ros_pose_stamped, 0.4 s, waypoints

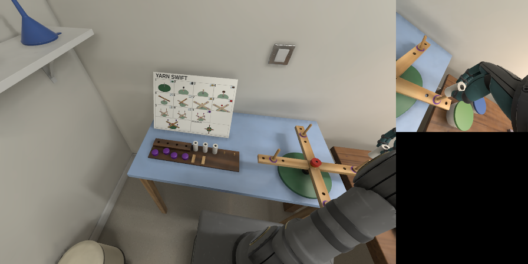R 419 -389 239, 0 1 -100, 97 -24 0, 17, tips 14 23 104, 18 52 105, 4 52 105. Base. Camera 16 170 682, 64 11 -76, 17 -99 0
pose: {position: {x: 0.4187, y: -0.3892, z: 0.2391}, orientation: {x: -0.788, y: -0.615, z: -0.001, w: 0.003}}
gripper: {position: 0.0167}
thumb: {thumb_x: 0.0137, thumb_y: 0.0227, thumb_z: 0.1041}
index: {index_x: 0.0176, index_y: 0.0519, index_z: 0.1049}
middle: {middle_x: 0.0035, middle_y: 0.0520, middle_z: 0.1050}
base: {forward: 0.0000, left: 0.0000, turn_left: 0.000}

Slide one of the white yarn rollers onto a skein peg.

pose: {position: {x: 0.4148, y: -0.4047, z: 0.2435}, orientation: {x: -0.789, y: -0.614, z: -0.001, w: 0.001}}
gripper: {position: 0.0021}
thumb: {thumb_x: 0.0137, thumb_y: 0.0287, thumb_z: 0.1021}
index: {index_x: 0.0176, index_y: 0.0489, index_z: 0.1039}
middle: {middle_x: 0.0031, middle_y: 0.0494, middle_z: 0.1042}
base: {forward: 0.0002, left: 0.0000, turn_left: 0.000}
